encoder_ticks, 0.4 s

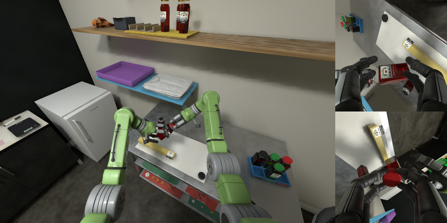R joints 3 26 44 46 98 -139 -62, 626 -59 292, 4 66 -75, -66 58 47, 21, tips 19 -17 146, 18 20 146, -18 21 146, -18 -18 146. L joints -3 -3 67 54 83 -126 -27, 565 19 265, 16 -61 -77, 3 79 -62, 62, tips 19 39 147, 18 -38 147, -18 -44 146, -18 38 147. Torso joints 771. Base. Camera 118 -3 827, 76 -2 -65, -3 -100 0
2081,2344,2544,2576,3159,461,1340,21,19,-17,146,18,20,146,-18,21,146,-18,-18,146,2012,2009,2814,2667,2987,611,1736,62,19,39,147,18,-38,147,-18,-44,146,-18,38,147,771,0,0,2048

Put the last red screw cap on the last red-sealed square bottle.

2087,2347,2494,2642,3182,455,1092,6,18,-1,139,20,-3,136,-16,-3,135,-16,3,137,2044,2110,2673,2714,3051,607,1229,68,19,42,147,18,-42,147,-18,-42,147,-18,42,147,771,0,0,2048
